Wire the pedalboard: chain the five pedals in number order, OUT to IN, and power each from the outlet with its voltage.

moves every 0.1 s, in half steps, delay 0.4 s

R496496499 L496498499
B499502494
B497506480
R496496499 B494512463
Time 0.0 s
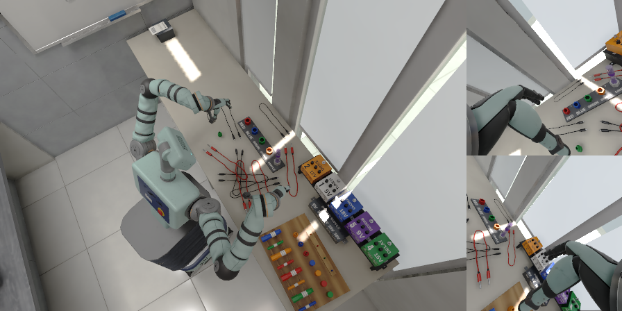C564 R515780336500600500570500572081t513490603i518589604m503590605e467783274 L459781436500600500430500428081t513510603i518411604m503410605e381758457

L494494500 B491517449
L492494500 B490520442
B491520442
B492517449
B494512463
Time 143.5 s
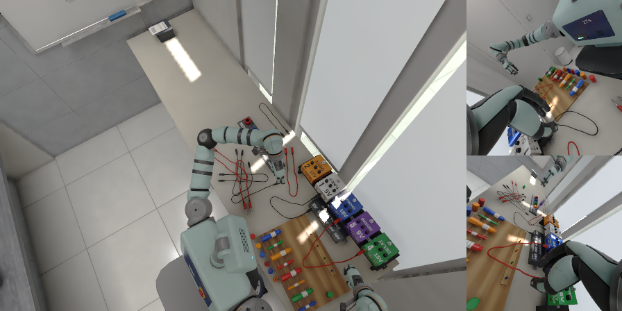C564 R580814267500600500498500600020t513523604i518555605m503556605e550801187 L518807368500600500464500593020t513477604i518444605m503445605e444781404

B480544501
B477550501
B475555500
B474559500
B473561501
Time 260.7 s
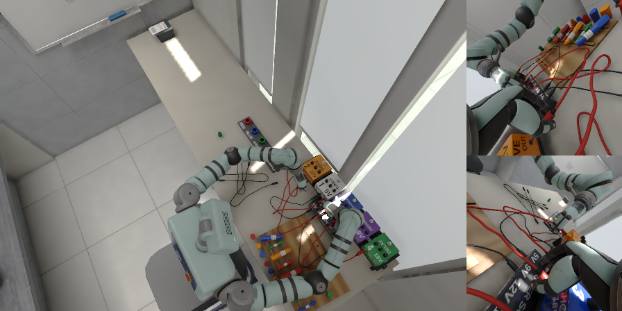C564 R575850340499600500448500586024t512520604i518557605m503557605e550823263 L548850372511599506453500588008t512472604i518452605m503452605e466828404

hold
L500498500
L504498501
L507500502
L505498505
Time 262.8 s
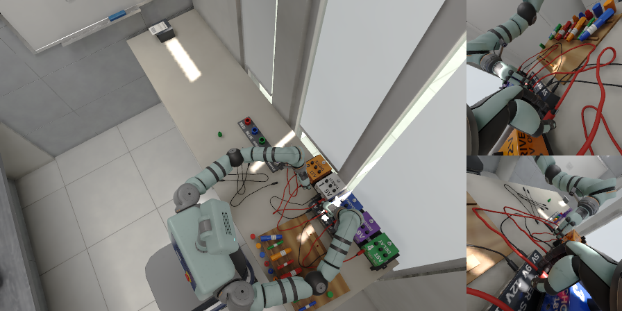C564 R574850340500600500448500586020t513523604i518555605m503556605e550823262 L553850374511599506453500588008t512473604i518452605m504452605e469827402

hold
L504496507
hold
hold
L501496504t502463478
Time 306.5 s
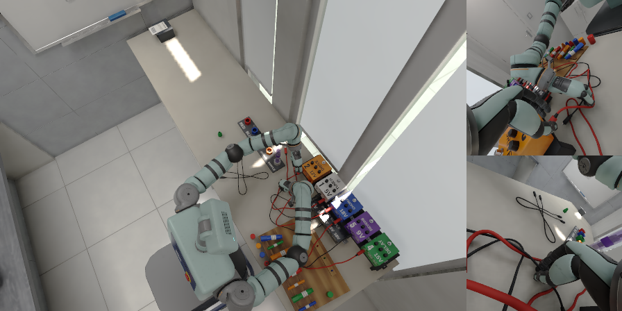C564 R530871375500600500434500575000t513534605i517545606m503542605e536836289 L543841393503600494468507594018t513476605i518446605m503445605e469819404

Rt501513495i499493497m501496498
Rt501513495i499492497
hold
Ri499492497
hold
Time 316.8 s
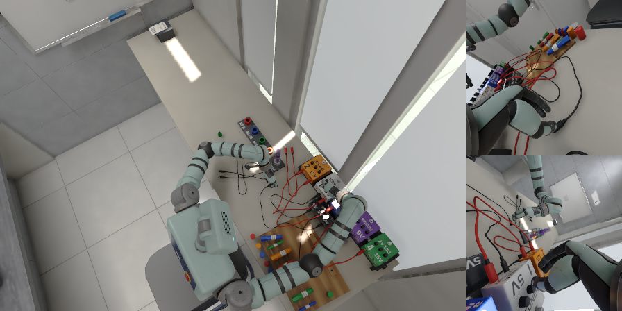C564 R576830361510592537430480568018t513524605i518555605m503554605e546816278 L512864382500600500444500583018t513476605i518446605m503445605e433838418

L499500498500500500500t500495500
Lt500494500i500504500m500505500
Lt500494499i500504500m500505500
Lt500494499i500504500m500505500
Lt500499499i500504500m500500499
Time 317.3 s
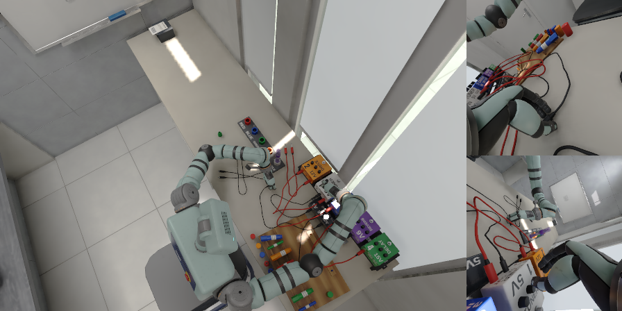C564 R576829361510592537430480568018t513524605i518555605m503554605e546816278 L512871382500600500449500586015t512475605i518447605m503448605e432842416

Lt500497499i500501500m500502499
Lt500492498i500502499m500503499
Lt501487497i499505498m500505499
Lt501485495i499507497m501505498
Lt501489497i500505498m501504498
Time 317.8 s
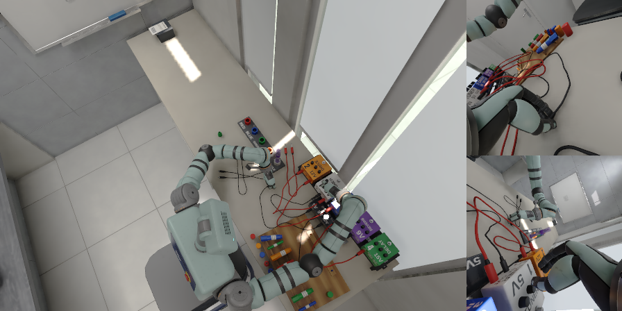C564 R576830361510592537430480568018t513524605i518555605m503554605e546816278 L512871382500600500449500586008t513472605i518452605m503452606e432842416

Lt500497499i500502499m500501499
Lt500502500i500499500m499499500
L499498498t500503500i500499500m499499500
L498498499t500503500i500498500m500498500
Lt500503500i500497500m500497500
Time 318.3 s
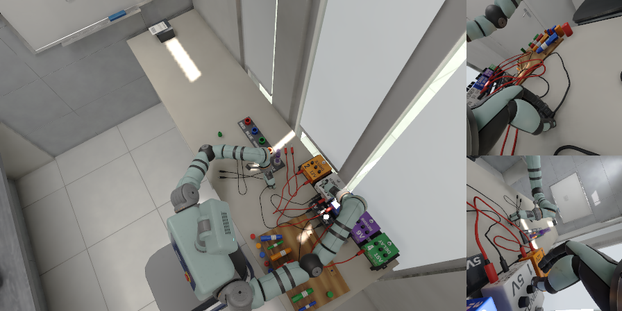C564 R576829361510592537430480568018t513524605i518555605m503554605e546816278 L512871382500600500449500586006t513471605i517453605m504452606e432843416

L496498499t500505500i500497500m500496500
Lm500496500
L498500499t500498500i500502500m501503500
Lt500495500i500504500m501505500
hold
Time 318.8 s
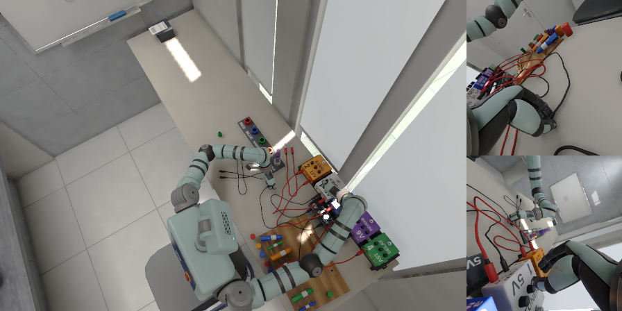C564 R576830361510592537430480568018t513524605i518555605m503554605e546816278 L512871382500600500449500586010t513473604i518450605m503450605e432843416

Lt500495500i500505500m500505500
Lt500499500i500505500m500501500
L499500498i500505500
Lt500494498i500502499m500502499
Lt501489497i499504498m500504499
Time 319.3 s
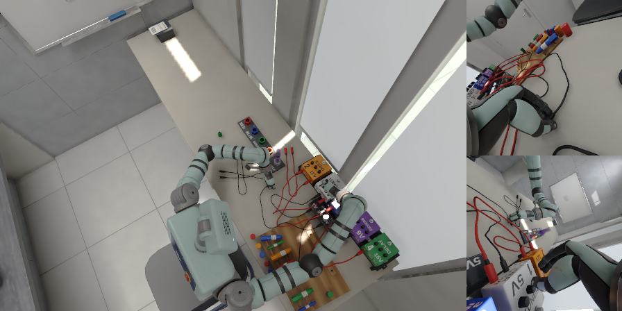C564 R576829361510592537430480568018t513524605i518555605m503554605e546816278 L511871382500600500449500586009t513473605i518451605m504451605e432842416

Lt501485496i499506497m500505498
Lt501486496
Li500507497m500505498
L499496498
L501474498
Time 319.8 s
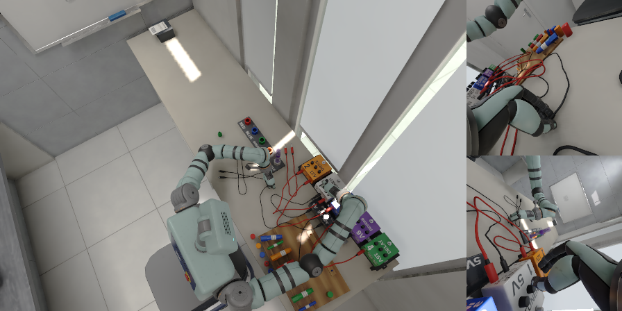C564 R576829361510592537430480568018t513524605i518555605m503554605e546816278 L511871382500600500449500586007t513473605i518454606m504453606e432842416

L505446496
L515418496500502500500
L527402493500504500500
L545404492502506499500
L566418490500508500500
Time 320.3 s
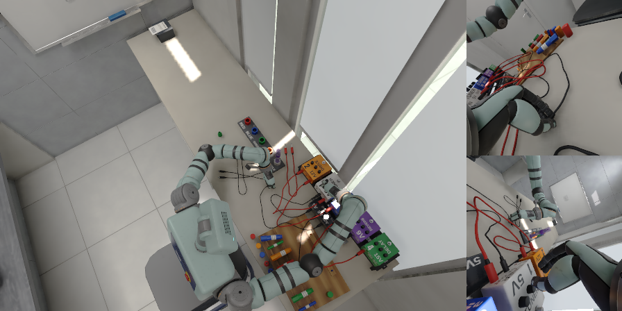C564 R576830361510593537430480568018t513524605i518555605m503554605e546816278 L512869382500600500449500586006t513472605i518454605m503453606e432841417

L585440485500508500500
L597466482499506498500
L599496489501506498500
L594520501501504498500
L566532507501502498500
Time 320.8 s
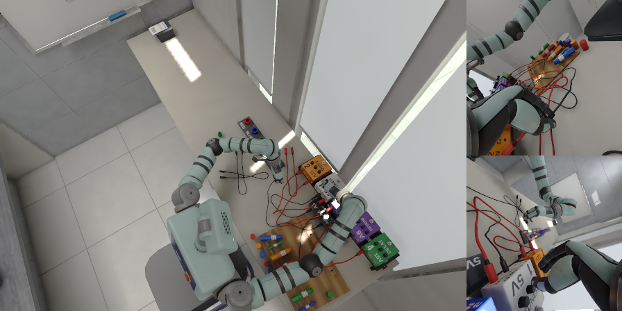C564 R576829361510592537430480568018t513524605i518555605m503554605e546816278 L522847381500600500453500588006t513472605i518454605m503453606e447827417

L535532507
L512520505
hold
L496500499
hold
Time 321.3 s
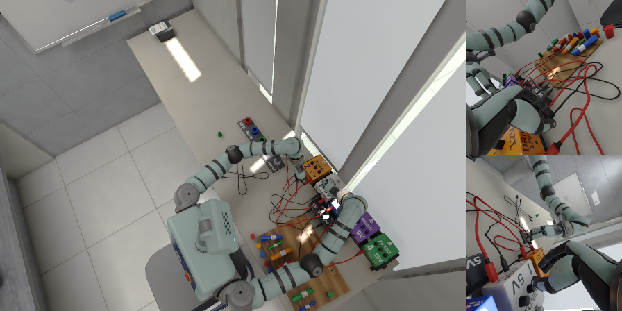C564 R576830361510592537430480568018t513524605i518555605m503554605e546816278 L547847380500600499458500591006t513472605i518454605m503453606e469822403

R495498497
R478496487496502499500i500499501
R456496477493502498500
R433496469489502497500i500499500
R414498466485504498500
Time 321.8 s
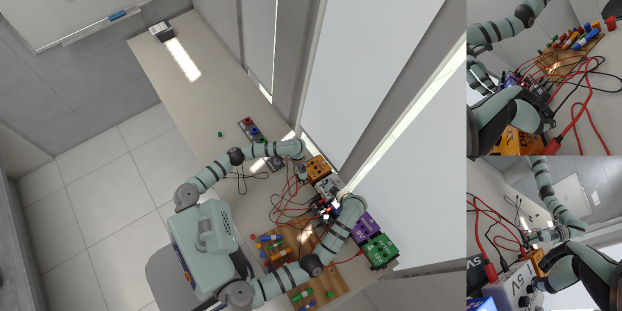C564 R576829361510592537430480568018t513524605i518555605m503554605e546816278 L549849380501600500457500591005t513472605i518454605m503453606e470823401

R401504479484506496500
R396510500484506494500
R401520525484506494500
R413528545488504495500
R432538562493502498500
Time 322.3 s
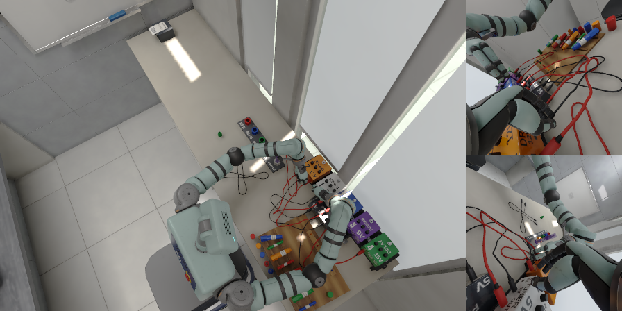C564 R563829355513595529431488572017t513524605i517554605m503554605e549821267 L549849381501600500457500590005t513472605i518454605m503453606e470823401

R451548570
R474564555e472544549
R491574534502500499500
R502560514
R503534503t500503499i500498500m500499500
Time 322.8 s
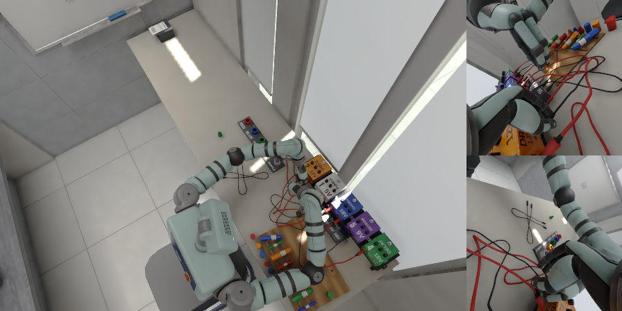C564 R539837363519597517435500576017t513524605i518554605m503554605e547822273 L548849380501600500457500590005t513472605i518454605m503453606e470823401

R499514498t500506499i500496500m500496500
Rt500505500i500496500
R499498498i500495500m500496500
Rt500503500i500495500m500496500
Rt500504500i500495500m500496500
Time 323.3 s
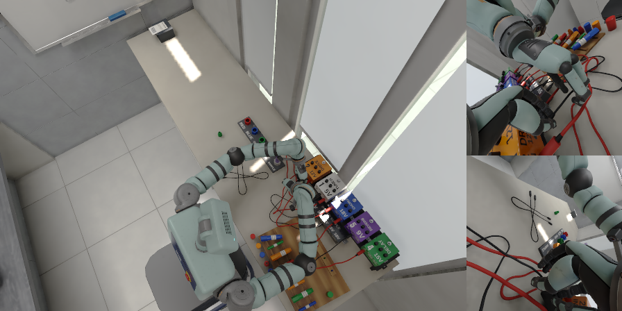C564 R536853372519597517435500576017t513524605i518554605m503554605e542832280 L549850381501600500457500590005t513472605i518454605m503453606e470823402

Rt500504500i500495500m500496500
Rt500504500i500495500m500496500
Rt500504500i500495499m500496500
Rt500505500i500494498m500495500
Rt500506500m500495500
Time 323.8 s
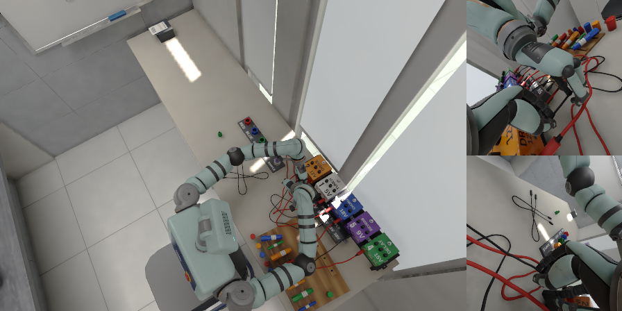C564 R536853372520597517435500576004t513531604i518546605m503548605e542832280 L548850381501600500457500590005t513472605i518454605m503453606e470823402

Rt500507499m500495500
Rt500505498i500498499m500499499
R499496498t501511496i499494498m500497498 L500498500500504500500t501484494i499509496m501506497
Rt501516494i499491496m501495497 L503498503500512500500
R502496499t502518493i498489496m501494497 L507498504500512500500i499510496
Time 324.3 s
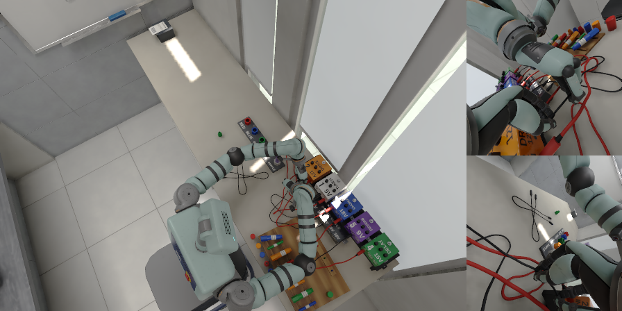C564 R536853372520597517435500576000t513534606i518542605m503543606e542832280 L548850381501600500457500590005t513472605i518454605m503453606e470823402

R504494501t502518493 L508496506502506499500
R502494501 L508496506502502499500
R502494501 L505496505
R502494501 L505494505
R502494501 L505494505
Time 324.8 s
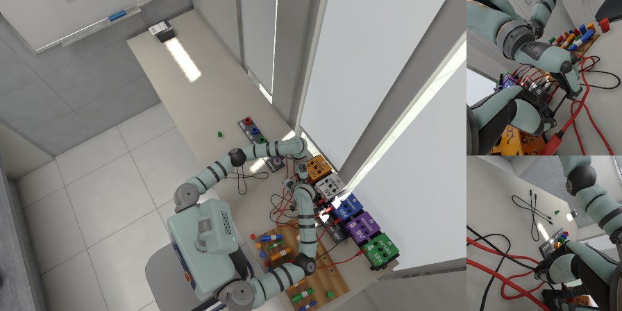C564 R536853372520597517435500576000t512536605i518542605m504541605e542832280 L549850381501600500463501593005t515471604i518453605m504454605e473822399

R502496501 Lt497486495
hold
L501496504
hold
hold
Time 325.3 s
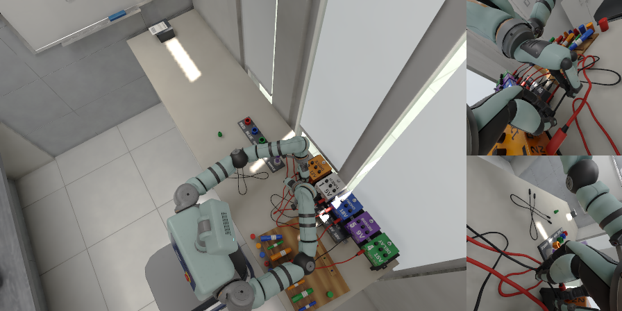C564 R538852373520597517435500576000t511536605i515542605m504541605e542831281 L551849383501600500464500593005t516470604i518453606m504453606e475820397

L501500504t498483494i498513494m500508496
L502502506t498480492i498515493m500509495
L504500507i499516493
L507498509
L505500509i499517492
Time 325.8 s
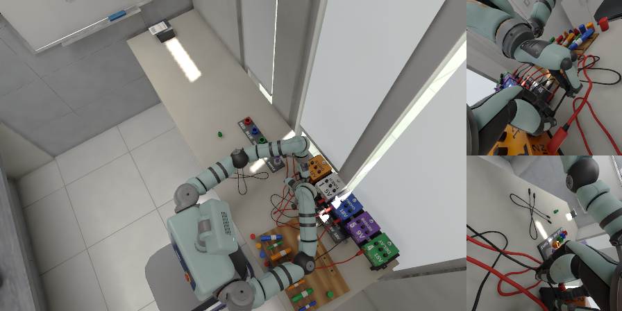C564 R538852374520597517435500576000t511536605i515542605m504541605e542831281 L552849383500600500464500593005t515470604i518453606m504453606e475820397

Lt495480492i495515493
hold
L501496502
Lt496477490i495518492m500511495
L503496503t496475488i495520490m500512494
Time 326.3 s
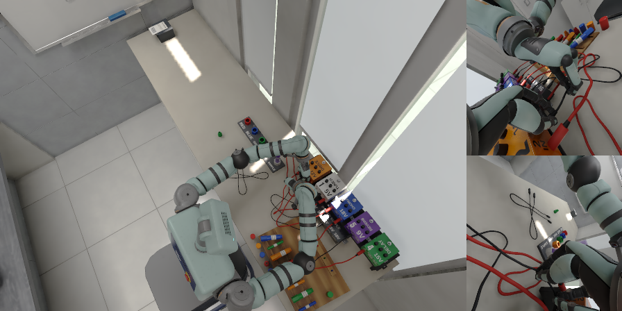C564 R538852374520597517435500576000t511536605i515542605m504541605e542831281 L552850384500600500464500593004t517470604i523454605m504453605e476819396

L505496505i496522489m501513494
L506496507t501474486i498522489m501512494
L505496509
hold
hold
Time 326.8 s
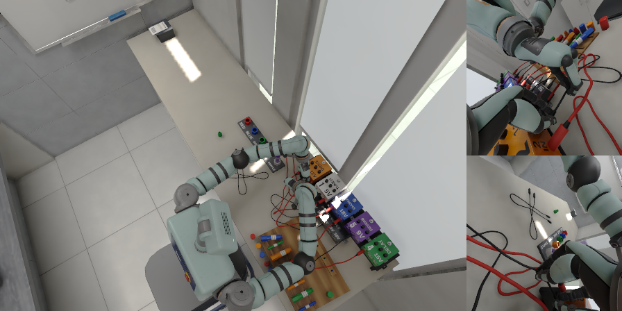C564 R538852373520597517435500576000t511536605i515542605m504541605e542831281 L552849384500600500464500593003t516468604i518451606m503452606e476819396

hold
R496498501t504514495i502490496m500497498
R498500501t503504498i502498499m500504500
R498500501t502492500i501509500m499511500 L502498508
Rt502487500i501515501m499513500 Lt499481491i498518493m502509496
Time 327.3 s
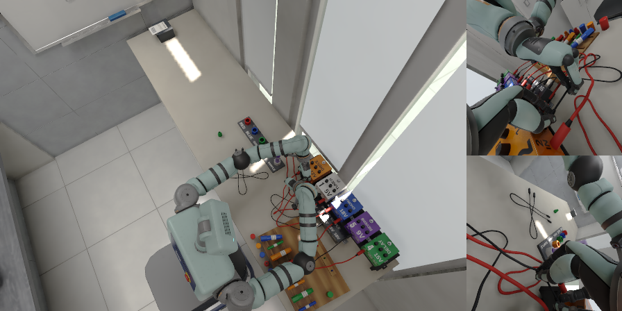C564 R539852373520597517435500576000t511536605i515542605m504541605e542831281 L553849384500600500465500594002t518466603i518450606m501452606e477818395

Rt502487500i500514500 L497498503t499493498i499506498m501503499
R500498500t501492500i500507500m500505500 L492498500t500501500i500499500m500499500
R498488501t500497500i500501499 L492498500t501501500i501499500
R495470495i500499500 Lt501501499i500498499m500499499
R485440477498504501500 L493494496t501502499i500498499m500499499
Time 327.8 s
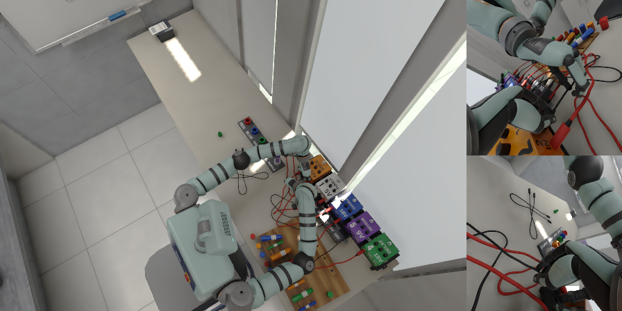C564 R538852374520597517435500576011t512528605i518552606m503552605e542831282 L553849384500600500465500594003t517466603i518450606m501452606e477818394

R480414458497508503500 L493490496t500506500i500495499m500495499
R483418430496516507500 L492480494t497507501i500496500m501494499
R491438407492526510500 L490468494t496505501i500498500m502496500
R498460393491532513500 L484450496500492500500i499501500m502499500
R502478385492536515500 L478434502500480500500
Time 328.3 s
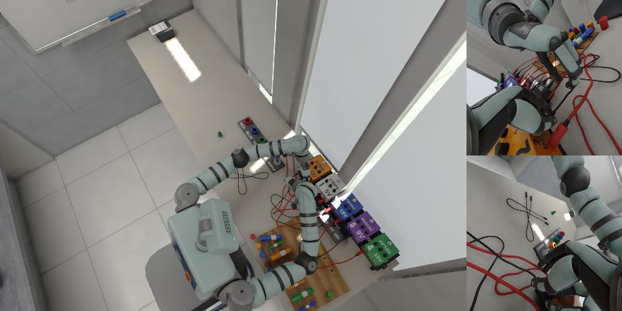C564 R537844371519597515436500577019t513523605i518555605m503555605e543827281 L552849384501600500464500593009t518469603i518447606m501449606e475820397

R504488387494542514500 L465438510500460500500t499501500m501501500
R507492388495544514500e505488391 L454452513498444501500t499501500
R509494388495542512500e495488385 L448470514498434501500
R510498385495542512500e486482380 L448484516498430501500
R514502384497540511500e472480375 L452490515498430501500
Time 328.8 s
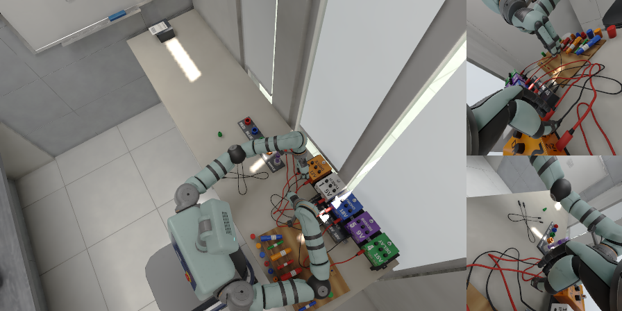C564 R536832344513599506460500592019t513523605i518555605m503555605e552818259 L548837384501600501454500589018t514475604i518445606m503444605e472816401

R516506386498536509500 L456494512498428501500e440490531
R515512390498534507500 L457496508498428501500e450484522
R516518398500530506500 L458498505498428501500
R511514420499522504500 L462506506501428502500
R508510446499514502500 L466514503501428502500
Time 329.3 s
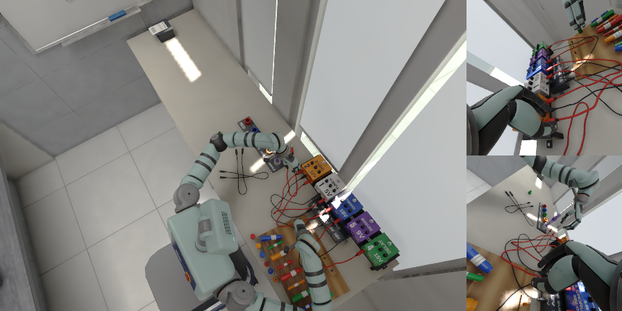C564 R539832313504600501498499600019t512523605i518555605m503555605e549813225 L535832388501600501410500543018t513476604i517445606m504445605e451815417

R505506474498508501500 L468522503498428501500
R502502491 L469528502498426501500
R499498498 L471538502500428500500
L474548503500430500500
L476562504500436500500
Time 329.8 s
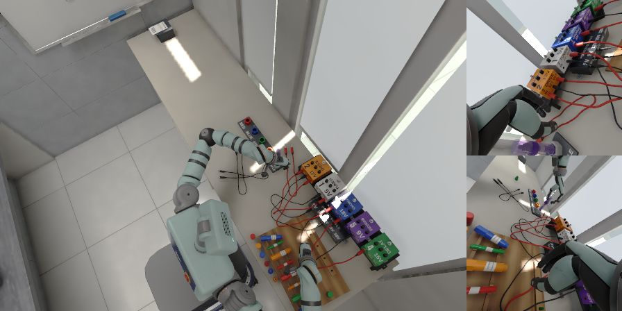C564 R542836292500600501519499598019t512523605i518555605m503555605e533804197 L525834390500600501403500476018t513476604i517445606m504445605e440808421

L480570503500444500500
L486562502500460500500
L492546502500476500500
L496524501
hold
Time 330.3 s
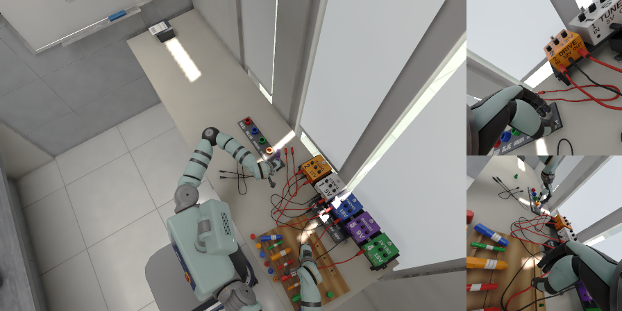C564 R542836292500600500520500598019t512523605i518555605m503555605e532803196 L518849391500600501437500422018t513476604i517445606m504445605e443804420

L498498499
hold
hold
L498496501500498500500
R496498501
hold
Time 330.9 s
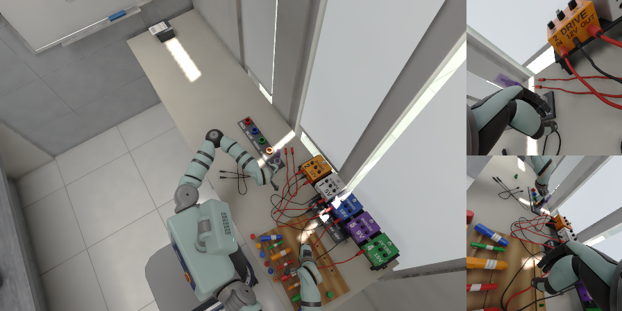C564 R542836292500600500520500598019t512523605i518555605m503555605e532803196 L517858391500600500450500414018t513476604i517445606m504445605e447807418

hold
hold
B497501505
B487504517
B474508534
B462511549
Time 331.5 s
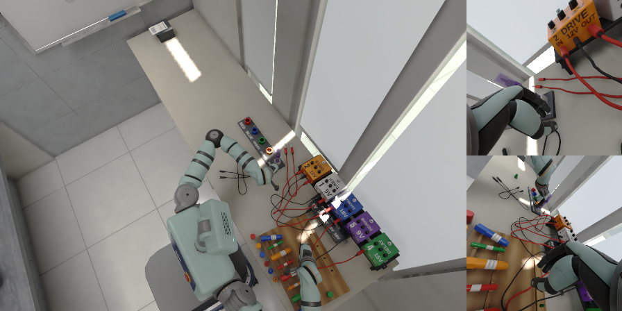C564 R542836292500600500520500598019t512523605i518555605m503555605e532803197 L517857391500600500450500413018t513476604i517445606m504445605e447807418

B455513559
B453513562
B456512558
B463510549
B474508535
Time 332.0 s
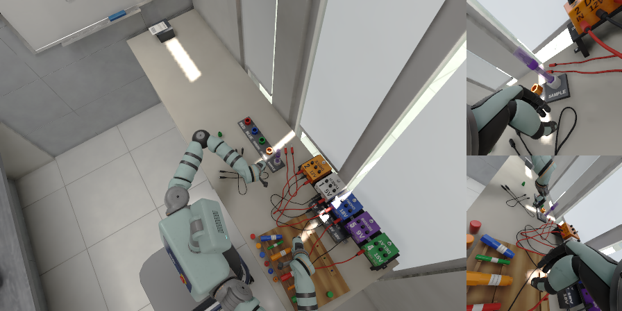C564 R531837301500600500511500599019t512523605i518555605m503555605e529802204 L497858397499600500459500409018t513476604i517445606m504445605e424807417

B488504517
hold
hold
hold
hold
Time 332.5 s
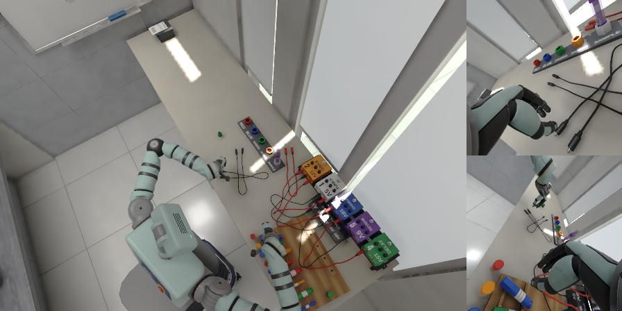C564 R503836314500600500491500600019t512523605i518555605m503555605e522803221 L450857402500600500477500403018t513476604i517445606m504445605e377807408

hold
hold
hold
hold
hold
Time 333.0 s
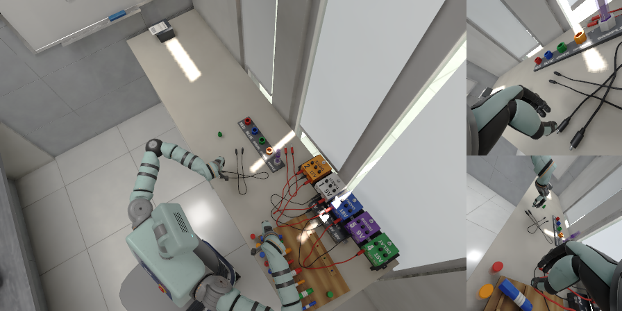C564 R504836315500600500490500600019t512523605i518555605m503555605e522803221 L450858403499600500478500402018t513476604i517445606m504445605e376807408

L506520500500494500500
L513544503499488498500
L509556504499490498500
L502554501
L499536498
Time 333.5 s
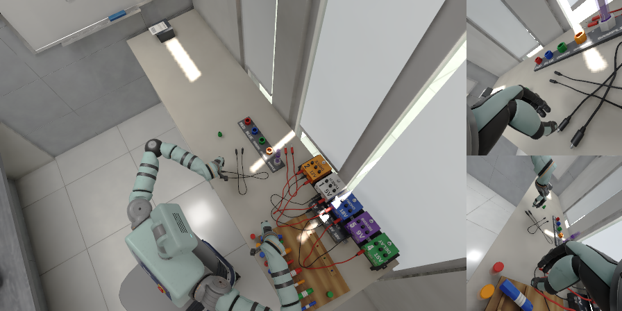C564 R504836315500600500490500600019t512523605i518555605m503555605e522803221 L450858402499600500478500402018t513476604i517445606m504445605e376807408

L498518499t500498500i500503500m500503500
Lt500496500i500506500m500505500
L498500499m500505500
Lt499497501i500507500m500505500
Lt499497501i500507500m500505500
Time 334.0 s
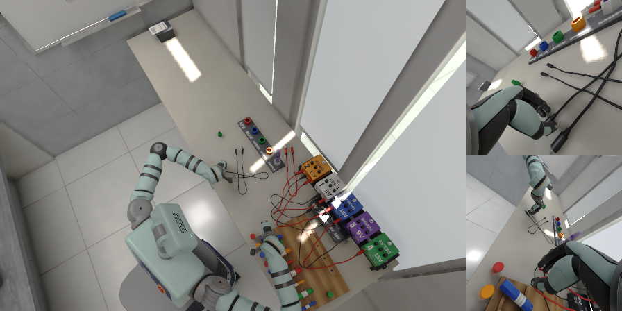C564 R503836315500600500490500600019t512523605i518555605m503555605e522803221 L452871403500600500484500401018t513476604i517445606m504445605e380815407

Lt500501500i500507499m500501500
Lt500496499i500504499m500501499
Lt501492497i500505498m500503498
Lt501487496i500507497m500504498
Lt501486495m500504498
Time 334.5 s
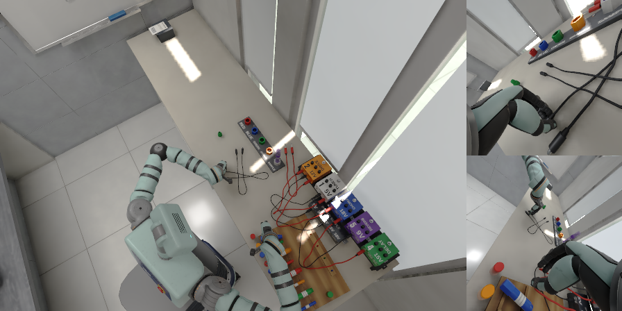C564 R503836315500600500490500600019t512523605i518555605m503555605e522803221 L452871403500600500484500401009t513473605i517451606m504451606e379816407

Li499508497m500505498
L498496499t501487496i499509496
L499470498
L501438498
L495420495502506501500
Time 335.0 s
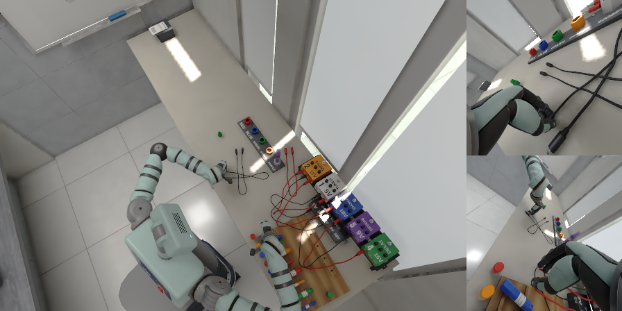C564 R503836315500600500490500600019t512523605i518555605m503555605e522803221 L452871403500600500484500401006t513471604i518454606m503452605e379816407

L486412494504514501500
L475408492505522503500
L469406492507532504500
L464404491511540503500
L464404491513542503500
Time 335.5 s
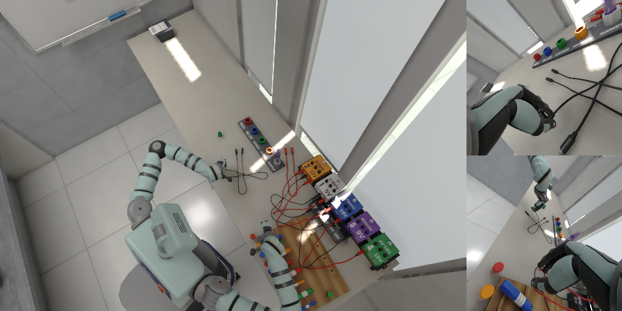C564 R503836315500600500490500600019t512523605i518555605m503555605e522803221 L453861403500600501482501402006t513471605i518454605m503452605e379809407

L471406493513542501500
L478406496514544498500
L485410500516544498500e457494493
L492412502517542495500e463496494
L495414504516542491500
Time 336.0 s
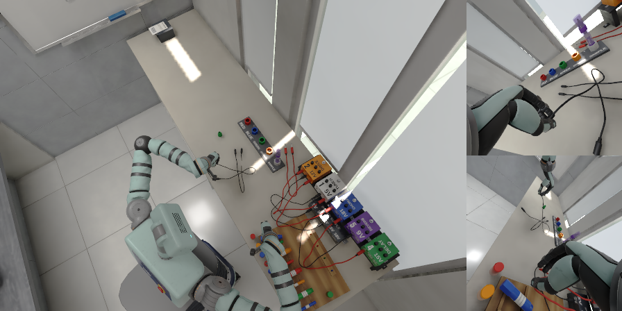C564 R503836315500600500490500600019t512523605i518555605m503555605e522803221 L445835401499599510453508412006t513471605i518454605m503452605e365796407

L495414504518544489500
L493414504520546484500
L495416504519548480500
L498418507519548478500
L500418508518550476500
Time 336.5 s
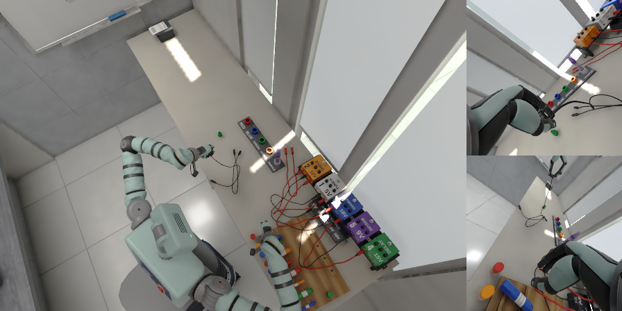C564 R503836315500600500490500600019t512523605i518555605m503555605e522803221 L442811401510597523423522441006t513471605i518454605m503452605e352793405

L503420510517554472500
L505426511513552472500
L504454507507532481500
L501484502
L499496498501502498500
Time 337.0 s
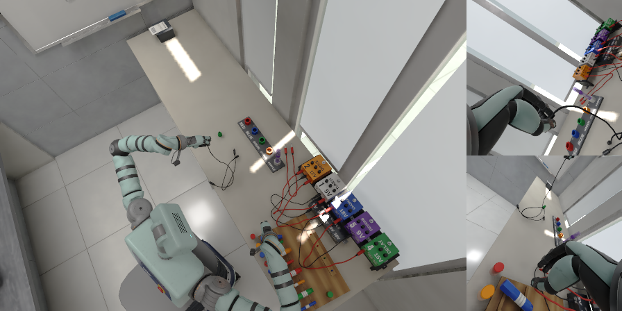C564 R503836315500600500490500600019t512523605i518555605m503555605e522803221 L442788403540587529412545486006t513472605i518454605m503452605e340794401

hold
hold
hold
hold
L498500499
